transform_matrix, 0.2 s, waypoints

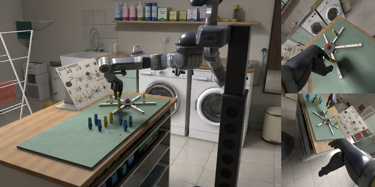R 270 -402 172, 0 0 -100, 71 71 0, 96, tips 15 -12 123, 21 106 124, 4 106 125, -13 107 122, -28 104 102. L 529 95 119, 1 1 -100, -3 100 1, 12, tips 15 -28 124, 15 -66 125, 7 -44 66, -10 -41 59, -22 -40 53. Base. Camera -248 1390 603, 42 -86 -30, -90 -43 -1
right matrix: -0.709 0.705 0.003 0.270 0.705 0.709 0.004 -0.402 0.000 0.005 -1.000 0.172; gripper: 0.096; thumb: 0.015 -0.012 0.123; index: 0.021 0.106 0.124; middle: 0.004 0.106 0.125; ring: -0.013 0.107 0.122; little: -0.028 0.104 0.102
left matrix: -0.999 -0.031 0.008 0.529 -0.031 0.999 0.010 0.095 -0.008 0.010 -1.000 0.119; gripper: 0.012; thumb: 0.015 -0.028 0.124; index: 0.015 -0.066 0.125; middle: 0.007 -0.044 0.066; ring: -0.010 -0.041 0.059; little: -0.022 -0.040 0.053
base: 0.000 0.000 0.000

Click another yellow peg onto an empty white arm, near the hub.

left matrix: -1.000 -0.023 0.002 0.515 -0.023 1.000 0.004 0.146 -0.002 0.004 -1.000 0.120; middle: 0.007 -0.044 0.069; ring: -0.010 -0.041 0.062; little: -0.022 -0.039 0.056
